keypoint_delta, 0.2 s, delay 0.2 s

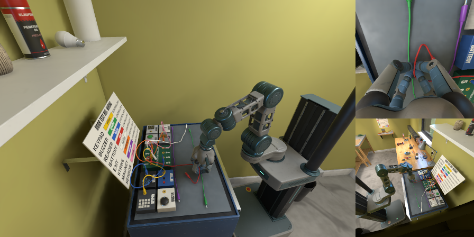R 98 675 539, -13 99 -1, -73 -9 67, 1, tips 0 -10 158, 12 0 158, 0 10 157, -12 0 158. Base. Camera 1676, -1 55 83, 100 1 0

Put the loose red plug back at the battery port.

R500500500523502479477497521t500485500i512500499m500516500r488500499 B500500500
